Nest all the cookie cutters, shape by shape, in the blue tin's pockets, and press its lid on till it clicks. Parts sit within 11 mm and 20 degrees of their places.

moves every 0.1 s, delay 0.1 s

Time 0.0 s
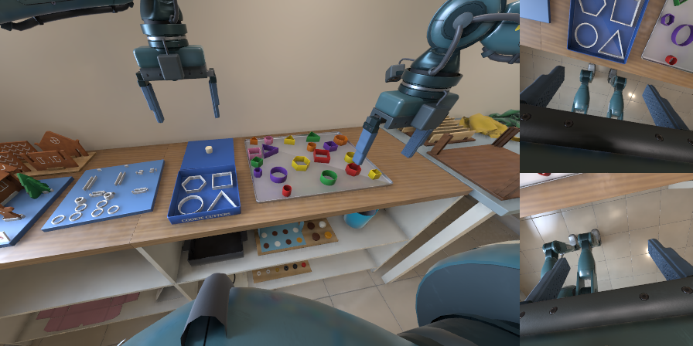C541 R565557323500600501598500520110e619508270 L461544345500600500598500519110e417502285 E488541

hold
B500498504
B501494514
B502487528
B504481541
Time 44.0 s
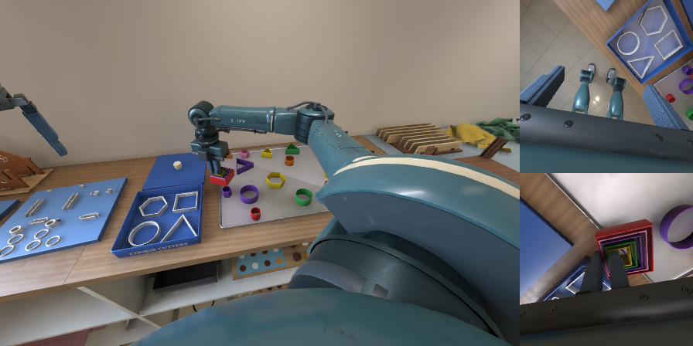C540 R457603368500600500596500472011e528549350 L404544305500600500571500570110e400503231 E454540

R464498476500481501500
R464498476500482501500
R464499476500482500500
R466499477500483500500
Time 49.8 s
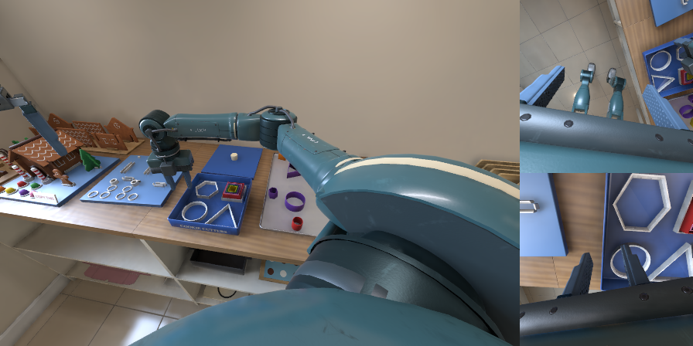C540 R441603357500600500600500507041e518550348 L404544305500600500571500570110e400503231 E454540

R543500529500514499500
R542500530500514499500
R542500530500514500500
R543500529500513500500
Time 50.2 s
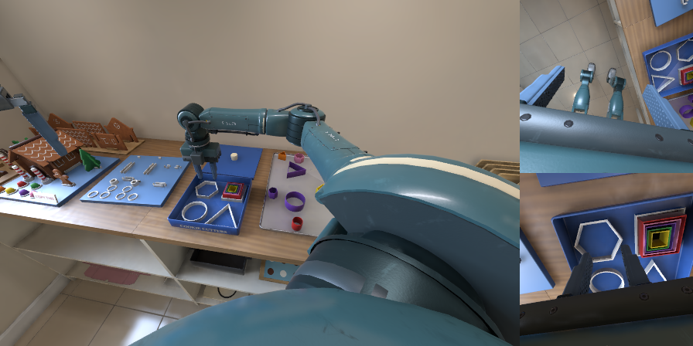C540 R460603370500600500599500485041e535549350 L404544305500600500571500570110e400503231 E454540

R543500529500513500500
R542500529500514499500
R542500530500514499500
R543500530500514500500
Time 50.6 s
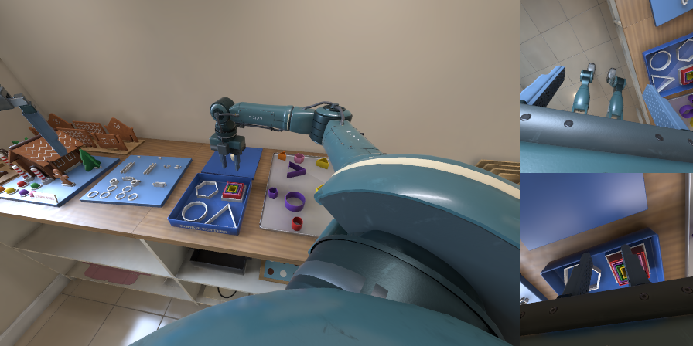C540 R479603383500600500593500464041e548549349 L404544305500600500571500570110e400503231 E454540

R543500529500514500500
R543500530500514499500
R542500529500513499500
R543500529500514500500
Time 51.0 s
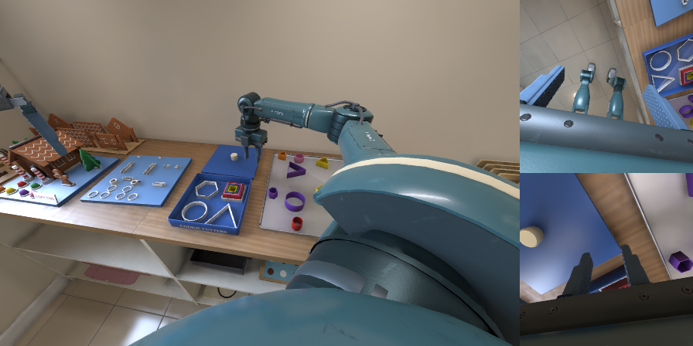C540 R499603395500600500584500445041e557548347 L404544305500600500571500570110e400503231 E454540

R543500530501514500500
R543500530501514500500
R542501529500514500500
R537504526500514499500
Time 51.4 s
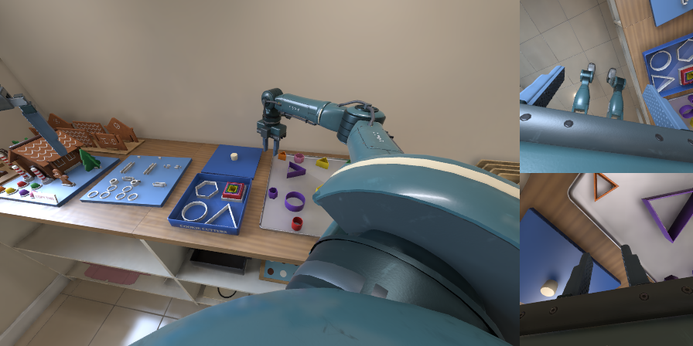C540 R518604408500600500570500429041e561548346 L404544305500600500571500570110e400503231 E454540

R531508522501513499500
R520514515501510500500
R510518507500506500500
R504513502500503499500
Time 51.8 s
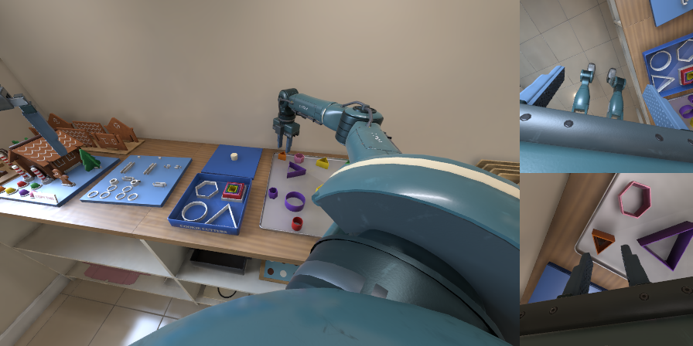C540 R530608416500600500556500417041e558550347 L404544305500600500571500570110e400503231 E454540

hold
hold
hold
R499507500
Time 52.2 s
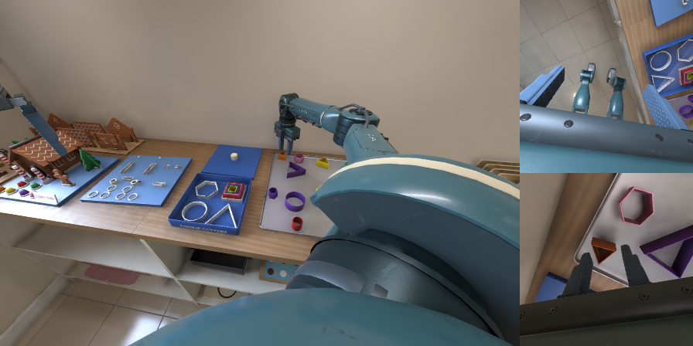C540 R531610416500600500555500417041e558550347 L404544305500600500571500570110e400503231 E454540

R498514500
R498514500
R499510500500500501489
R500506500
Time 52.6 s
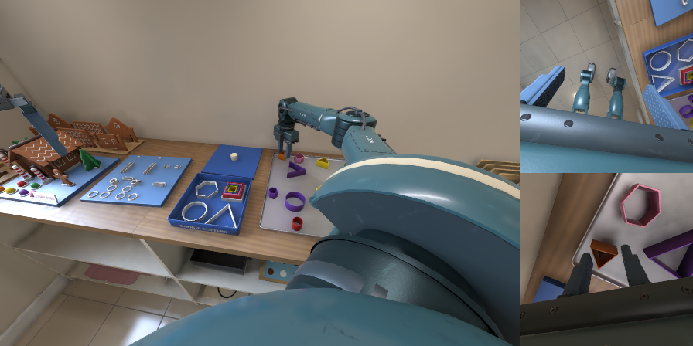C540 R530615416500600500555499417040e557552347 L404544305500600500571500570110e400503231 E454540

hold
R500502501
hold
R500502500500500500497
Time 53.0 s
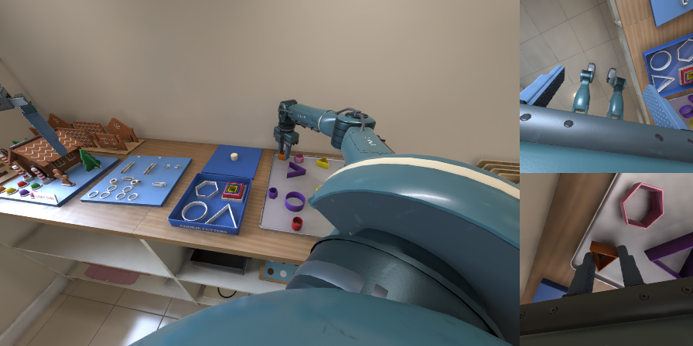C540 R530616416500600500555500417032e557552347 L404544305500600501571500570110e400503231 E454540

R500502500500500500497
R500500500
R500491500
R502480499
R511473493
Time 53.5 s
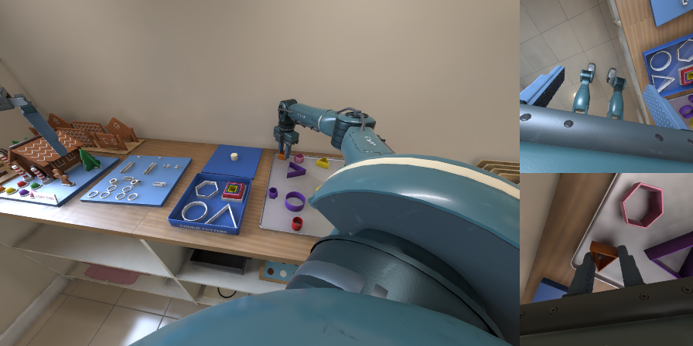C540 R530613416500600500555500417032e559551347 L404544305500600500571500570110e400503231 E454540

R522473485
R532482478
R538492474500500500500
R542497472
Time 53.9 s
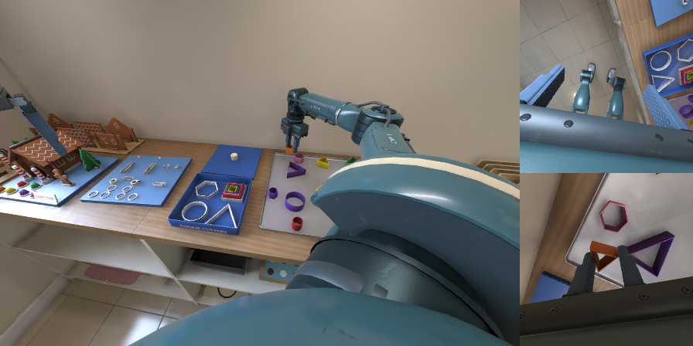C540 R541604408500600500555500417032e576546339 L404544305500600500571500570110e400503231 E454540

R542500471
R541503471
R538506473
R530507480e522494479
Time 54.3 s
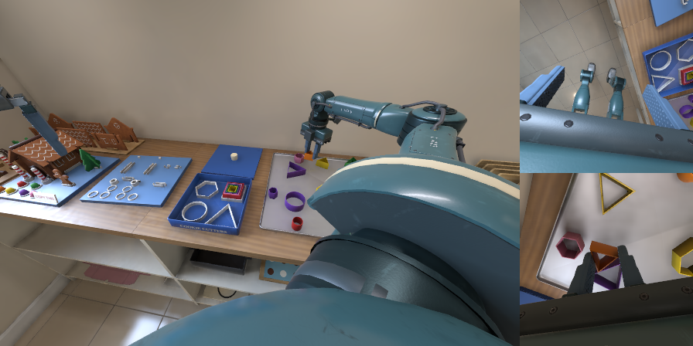C540 R559604395500600501555501417032e592541326 L404544305500600500571500570110e400503231 E454540

R521507486e514499486
R509505493
R503502498
hold
